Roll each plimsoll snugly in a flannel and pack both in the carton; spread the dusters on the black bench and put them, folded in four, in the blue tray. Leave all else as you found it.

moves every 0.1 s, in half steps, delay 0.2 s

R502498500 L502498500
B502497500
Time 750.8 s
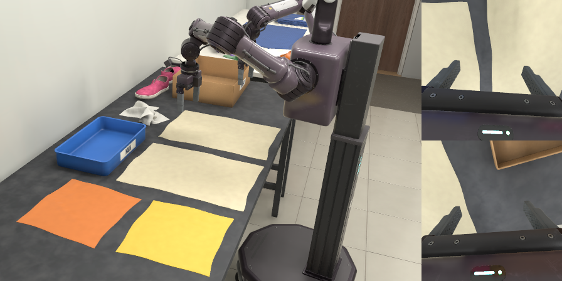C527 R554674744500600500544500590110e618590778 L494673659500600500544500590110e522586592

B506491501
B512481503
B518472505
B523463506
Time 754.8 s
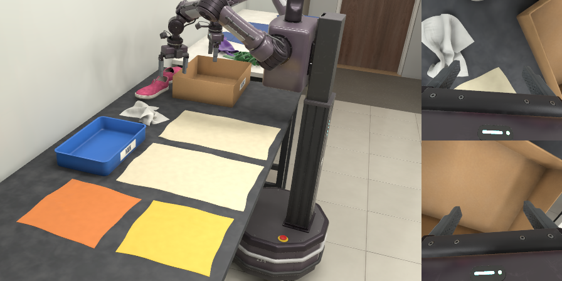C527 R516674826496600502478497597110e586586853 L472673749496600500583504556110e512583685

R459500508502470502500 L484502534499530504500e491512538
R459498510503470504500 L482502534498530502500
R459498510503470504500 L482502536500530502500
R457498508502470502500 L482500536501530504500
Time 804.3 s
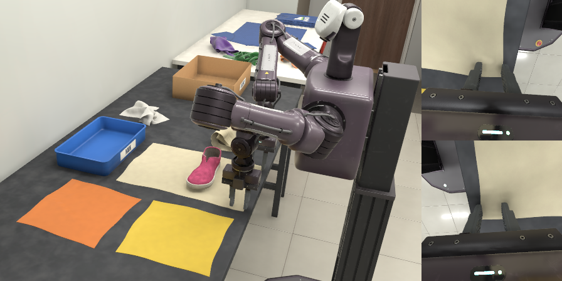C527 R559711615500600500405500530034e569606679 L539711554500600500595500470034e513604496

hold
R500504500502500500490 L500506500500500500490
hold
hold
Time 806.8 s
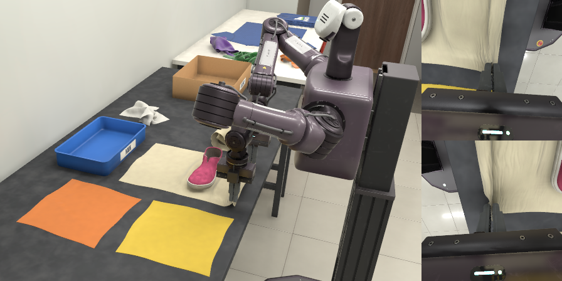C527 R554706617501600500405501530004e571603680 L535707556501600500595499470002e515602494

R471460510496500489500 L473460509496500489500
R469462510495500485500 L469462510495500487500
R465464511495500485500 L468464512495500485500
R463470511495500485500 L466470513495500485500
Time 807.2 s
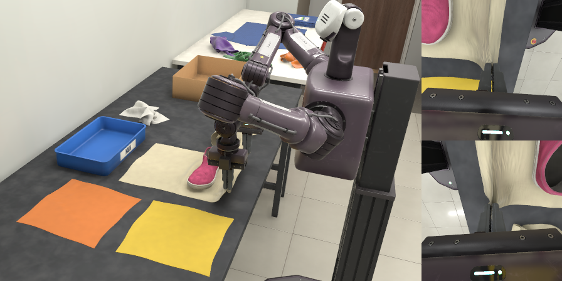C527 R549697618507600498405507530003e575598680 L530697558507600498595493470002e518597492

R461476511495500485500 L462478513495500485500
R460482512495500483500e474490472 L458484514495500483500
R460486512494500481500e470482463 L458490514494500481500
R460488512494500481500e467478455 L456492515494500481500
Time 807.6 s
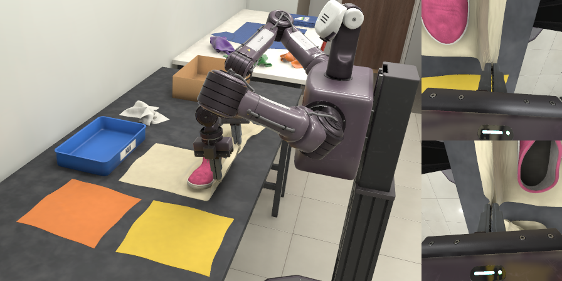C527 R539689621521598493407522529003e574596678 L521690561521598494593478471002e518595495

R462492513497500482500e463488454 L458498514493500483500
R466498513497500482500e459500455 L460504514493500483500
R468506512495500483500 L462514513495500483500e490504577
R470510512495500483500 L462522515495500483500e494504587
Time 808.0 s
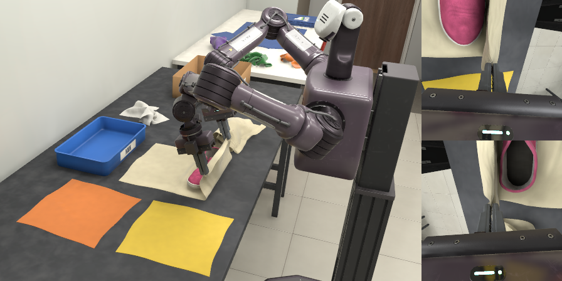C527 R530687624535593489411536528003e567593670 L511689564535593489589463472002e515595506

R475510509495500483500e456508441 L464526515495500483500e495516591
R479512508495500485500e459504437 L468528512495500485500
R481516508495500487500e462512440 L470532512496500489500
R483520507498500488500 L474534511496500491500
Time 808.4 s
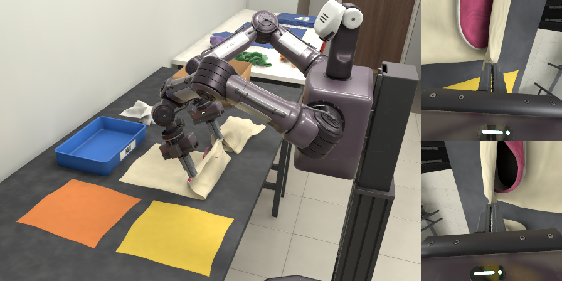C527 R524689626546588485416548526003e558594660 L503693568546587485583451474002e514596523

R489518504498500492500 L483530507498500492500
R494512503499500496500 L491522506499500494500
R500506500500500498500 L496512501
L502502500
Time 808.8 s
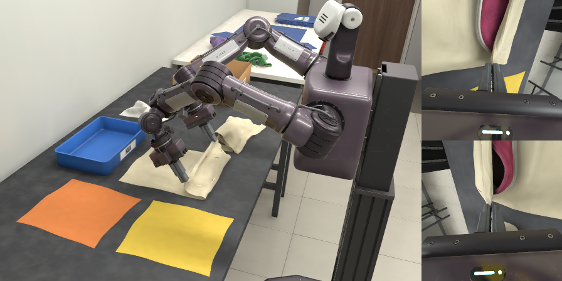C527 R519693628554583483421556525003e552597649 L497700570554583483579444475002e514604538

R504500499
hold
hold
hold
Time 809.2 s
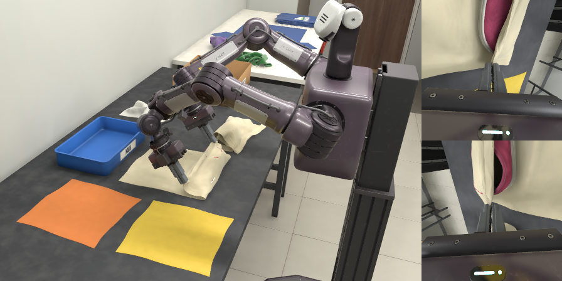C527 R519694628554582483422557525003e551598648 L496702571555582483578443475002e514606540

R506500501
hold
hold
hold
R500502502500500500520 L502502498500500500520
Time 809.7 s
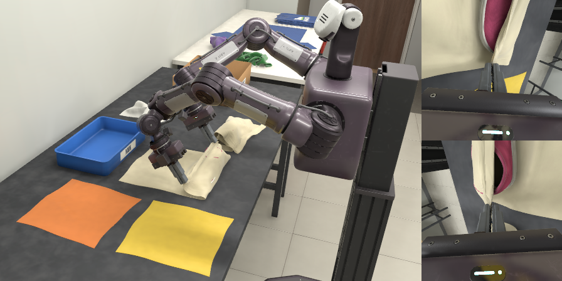C527 R519694628554582483422557525003e551598649 L496702571555582483578443475002e514606540

R496504503 L498504500e499522518
R493504503 L494504501500500502500e499520518
R489504504501500504521 L488502502501500504521
R483504505502500508500 L482500503501500506500
R475504509502500508500 L479500506502500508500e503514518
